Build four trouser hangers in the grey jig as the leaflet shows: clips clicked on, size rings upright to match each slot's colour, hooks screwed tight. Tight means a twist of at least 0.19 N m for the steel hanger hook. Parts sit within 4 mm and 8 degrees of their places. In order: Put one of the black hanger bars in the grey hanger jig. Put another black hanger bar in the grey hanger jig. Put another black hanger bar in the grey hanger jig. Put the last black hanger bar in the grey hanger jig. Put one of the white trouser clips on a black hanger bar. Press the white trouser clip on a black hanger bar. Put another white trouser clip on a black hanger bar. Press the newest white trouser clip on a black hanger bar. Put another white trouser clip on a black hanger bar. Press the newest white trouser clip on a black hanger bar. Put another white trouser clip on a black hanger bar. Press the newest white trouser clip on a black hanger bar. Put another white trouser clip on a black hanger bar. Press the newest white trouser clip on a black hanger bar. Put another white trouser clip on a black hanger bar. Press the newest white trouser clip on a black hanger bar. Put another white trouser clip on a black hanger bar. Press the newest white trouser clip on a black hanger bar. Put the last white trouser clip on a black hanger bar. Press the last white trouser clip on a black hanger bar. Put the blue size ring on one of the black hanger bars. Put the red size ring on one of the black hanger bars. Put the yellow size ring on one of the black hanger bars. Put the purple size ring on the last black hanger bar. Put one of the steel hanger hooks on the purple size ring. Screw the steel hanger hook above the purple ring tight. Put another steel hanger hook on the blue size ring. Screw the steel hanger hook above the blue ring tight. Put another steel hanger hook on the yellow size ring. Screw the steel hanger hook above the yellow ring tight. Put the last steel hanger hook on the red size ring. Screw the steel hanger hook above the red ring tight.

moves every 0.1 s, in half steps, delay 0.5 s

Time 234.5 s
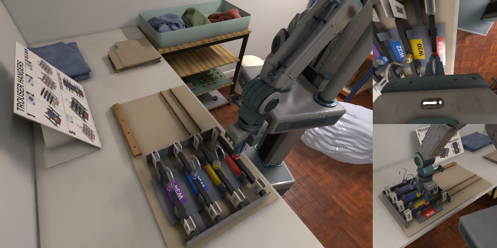C549 R546636343500600499588501548004e595512378

R479488537
R468478558
R461462574
R460444575
R466430567500500500540
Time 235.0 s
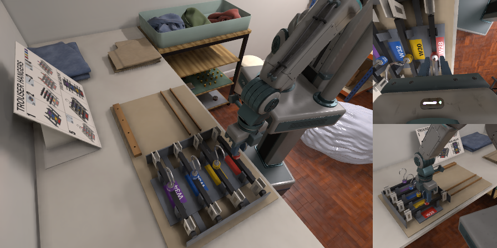C549 R546636343500600500588500548026e594512378

R472422557500500500540
R480430543501500498533e513474558
R485448529e511484539
R491472516
hold
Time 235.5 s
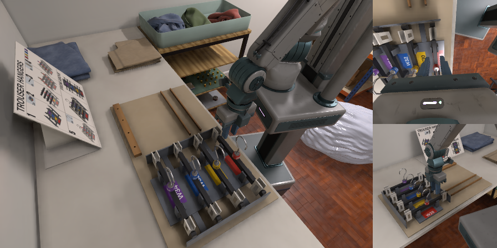C549 R540630355500600499588500548026e591506388

R499498502
hold
hold
hold
hold
